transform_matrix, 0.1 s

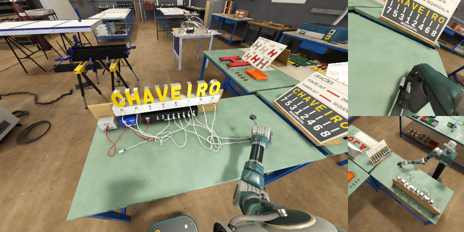R 442 -636 0, 26 -4 -97, -10 -100 1, 15, tips 17 26 106, 17 68 108, 7 43 74, -10 40 66, -21 40 59. Base. Head -11 46. Camera 132 -21 666, 68 -14 -72, -20 -98 0
matrix: 0.962 -0.099 0.255 0.442 -0.092 -0.995 -0.037 -0.636 0.258 0.012 -0.966 0.000; gripper: 0.015; thumb: 0.017 0.026 0.106; index: 0.017 0.068 0.108; middle: 0.007 0.043 0.074; ring: -0.010 0.040 0.066; little: -0.021 0.040 0.059
base: 0.000 0.000 0.000
head: -0.200 0.799

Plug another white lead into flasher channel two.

matrix: 0.962 -0.099 0.255 0.437 -0.092 -0.995 -0.037 -0.636 0.258 0.012 -0.966 0.000; middle: 0.007 0.043 0.075
head: -0.199 0.799
